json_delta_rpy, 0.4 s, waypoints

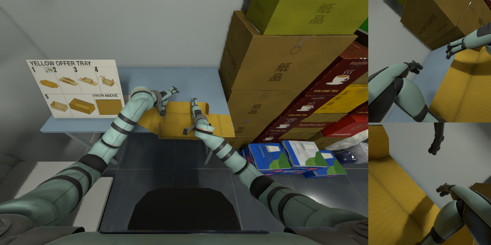R 565 -52 837, 55 6 -83, 83 8 56, 81, tips 9 -31 89, 18 110 90, 4 110 91. L 567 72 909, 24 -14 -96, -82 50 -27, 81, tips 13 31 89, 18 -111 89, 3 -111 91. Base. Head 0 49. Camera 125 2 1371, 57 0 -82, 0 -100 0

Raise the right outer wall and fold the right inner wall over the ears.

{"right": {"position": {"x": 1.4, "y": -3.1, "z": -8.4}, "rotation": {"roll": -0.1, "pitch": -2.2, "yaw": 0.1}, "thumb": {"thumb_x": 0.1, "thumb_y": -4.8, "thumb_z": -4.5}, "index": {"index_x": 0.0, "index_y": -0.2, "index_z": 0.3}, "middle": {"middle_x": -0.1, "middle_y": -0.3, "middle_z": 0.2}}, "left": {"position": {"x": 36.4, "y": -37.2, "z": -59.9}, "rotation": {"roll": 2.6, "pitch": 5.1, "yaw": -4.4}, "thumb": {"thumb_x": 0.4, "thumb_y": 0.7, "thumb_z": 0.0}, "middle": {"middle_x": 0.0, "middle_y": 0.1, "middle_z": 0.1}}, "base": {"forward": -0.1, "left": -0.1, "turn_left": 0.0}, "head": {"pan": 0.2, "tilt": -0.2}}
